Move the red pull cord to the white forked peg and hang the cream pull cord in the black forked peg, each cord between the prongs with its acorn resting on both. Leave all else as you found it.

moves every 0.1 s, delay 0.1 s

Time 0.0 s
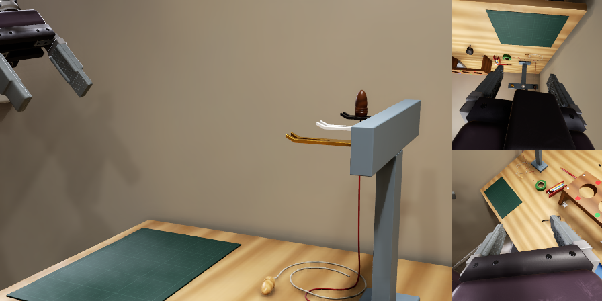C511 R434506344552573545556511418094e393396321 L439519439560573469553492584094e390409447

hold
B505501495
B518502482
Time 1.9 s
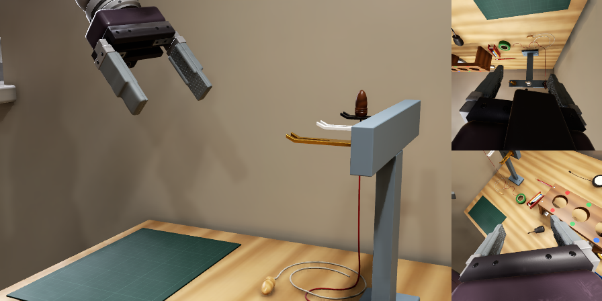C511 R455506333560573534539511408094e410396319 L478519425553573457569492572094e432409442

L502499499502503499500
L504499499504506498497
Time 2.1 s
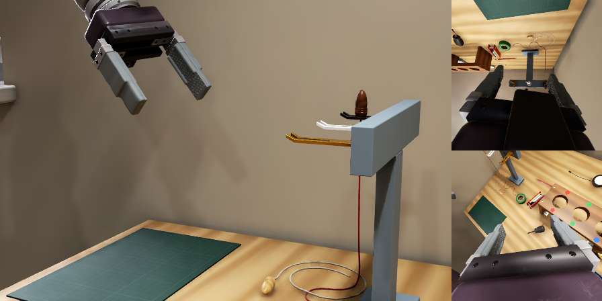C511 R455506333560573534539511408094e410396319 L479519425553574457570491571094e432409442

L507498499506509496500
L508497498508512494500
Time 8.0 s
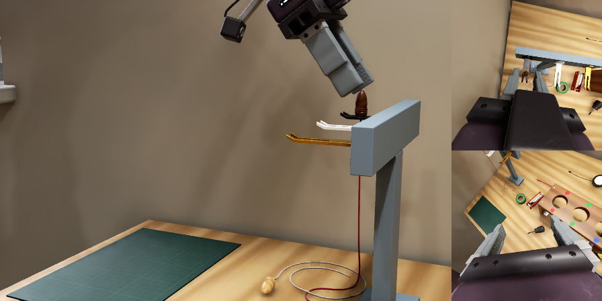C511 R455506333560573534538511408094e410396319 L533518412549582472451500413032e451424427

L505508497
L503504498
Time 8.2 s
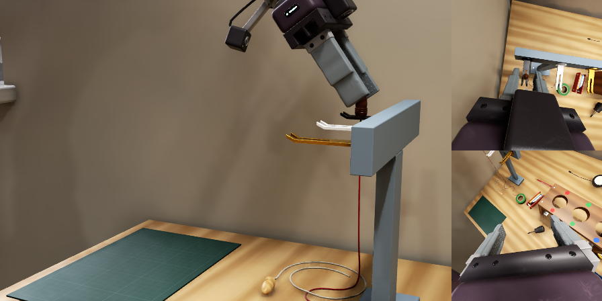C511 R455506333560573534538511408094e410396319 L534519412550582472451500413032e452426426

L501501499500500499497
hold
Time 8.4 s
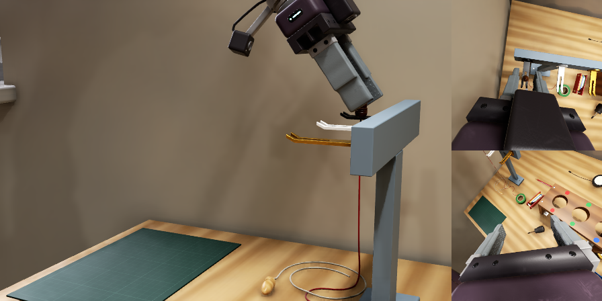C511 R455506333560573534539511408094e410396319 L534520411550582472451500413029e453427426

L498499500500500500470
L498499500
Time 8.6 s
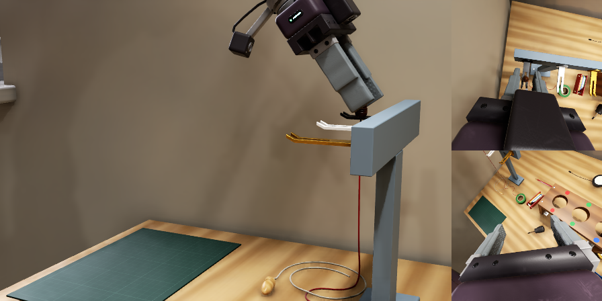C511 R455506333560573534538511408094e410396319 L534520411550582472452500413012e452427426

L499499500
hold
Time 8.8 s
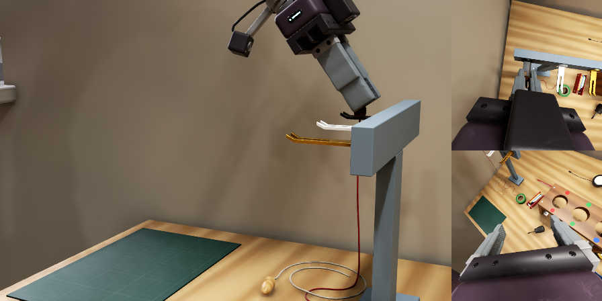C511 R455506333560573534539511408094e410396319 L534520411550582472451500413012e452426426

hold
hold
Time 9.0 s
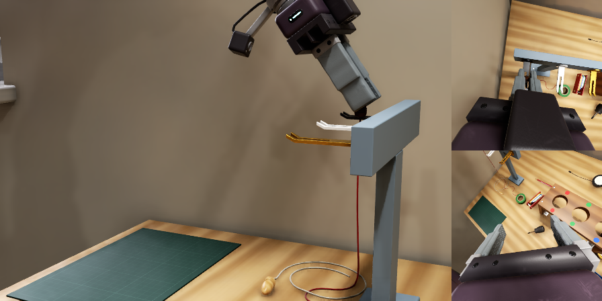C511 R455506333560573534539511408094e410396319 L534520411550582472451500413012e453426426

hold
hold
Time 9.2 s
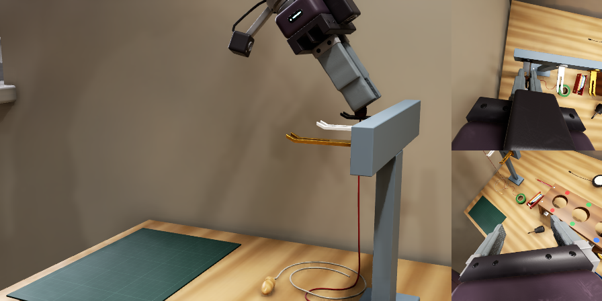C511 R455506333560573534539511408094e410396319 L534520411550582472451500413012e453426426

hold
hold
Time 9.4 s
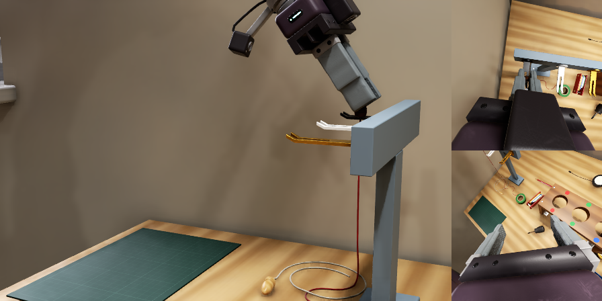C511 R455506333560573534539511408094e410396319 L534520411550582472451500413012e453426426

hold
hold
L497495501
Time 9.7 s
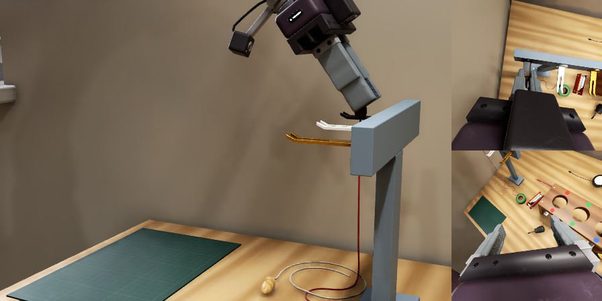C511 R455506333560573534539511408094e410396319 L534520411550582472451500413012e453426426

L494491503
L487491506
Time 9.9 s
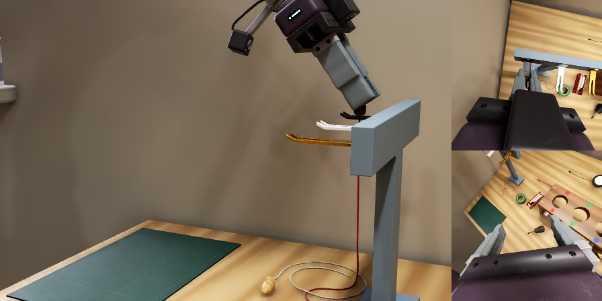C511 R455506333560573534539511408094e410396319 L533518412550582472452500413012e451425426

L479495508
L473497506
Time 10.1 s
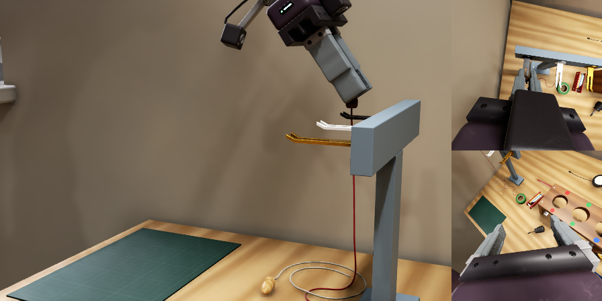C511 R455506333560573534539511408094e410396319 L529517414550582472451500413012e448423427

L471499500
L475500486
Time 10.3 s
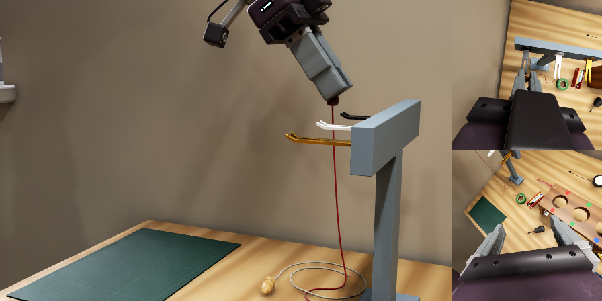C511 R455506333560573534539511408094e410396319 L524517414550582472452500412012e443422427

L480501474
L484500468
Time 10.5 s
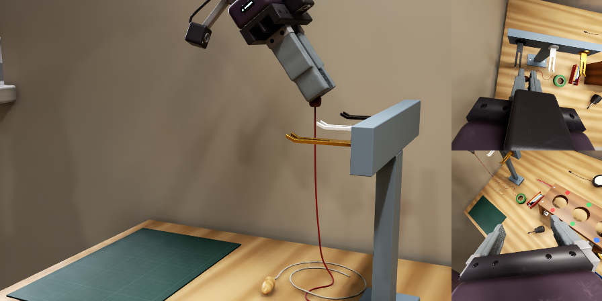C511 R455506333560573534539511408094e410396319 L519517409550582473452500412012e440421425

L486500468
L488500475
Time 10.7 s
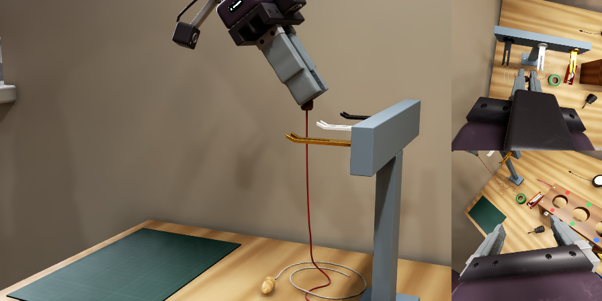C511 R455506333560573534539511408094e410396319 L517517402550582473452500412012e438420422

L491500483
L495500491
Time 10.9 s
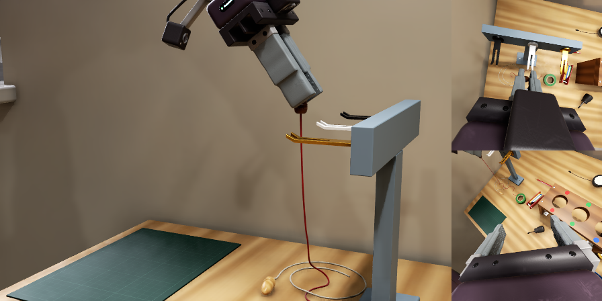C511 R455506333560573534539511408094e410396319 L514517398550582473452500412012e437420420

hold
hold
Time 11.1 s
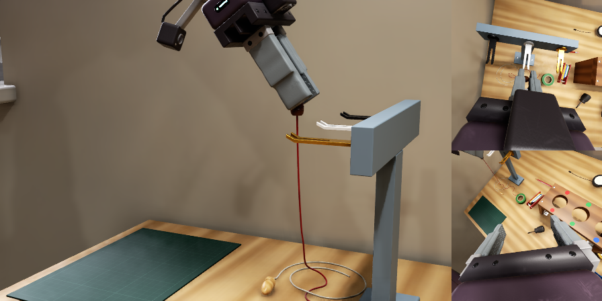C511 R455506333560573534539511408094e410396319 L514517398550582472452500413012e437420420

hold
hold
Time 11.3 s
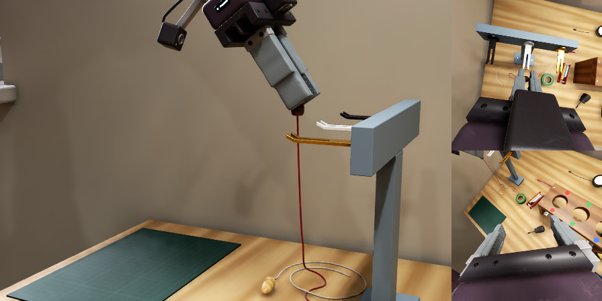C511 R455506333560573534538511408094e410396319 L514517398550582472452500413012e437420420

hold
hold
hold
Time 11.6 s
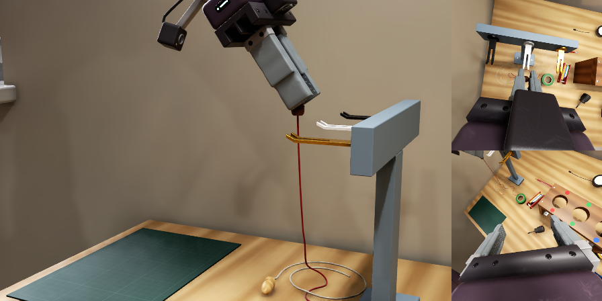C511 R455506333560573534539511408094e410396319 L514517398550582472452500413012e437420420

L499499500
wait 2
L504499498
L509499496
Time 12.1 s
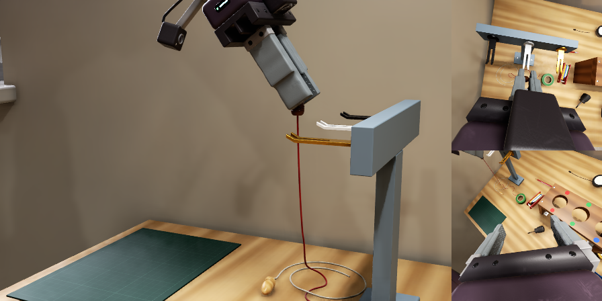C511 R455506333560573534539511408094e410396319 L515517397550582472451500413012e438420419

L511500494
L511500494
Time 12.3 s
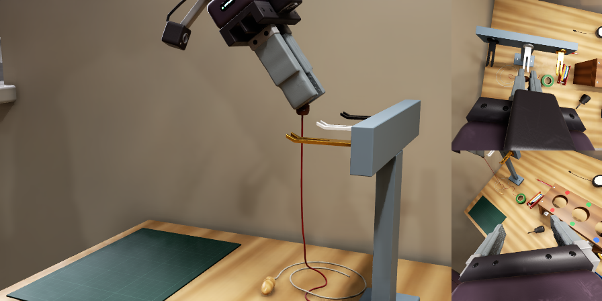C511 R455506333560573534538511408094e410396319 L517517396550582472451500413012e440420419

L511500495
L511499495
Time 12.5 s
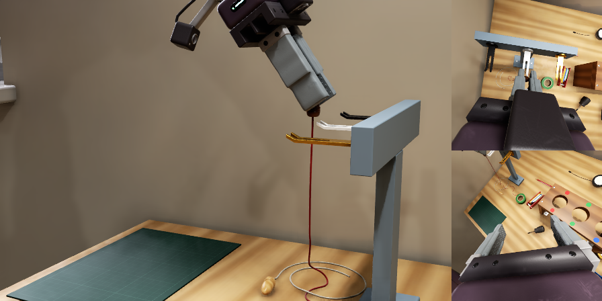C511 R455506333560573534538511408094e410396319 L519518395550582472451500413012e442421418

L510500495
L508501495
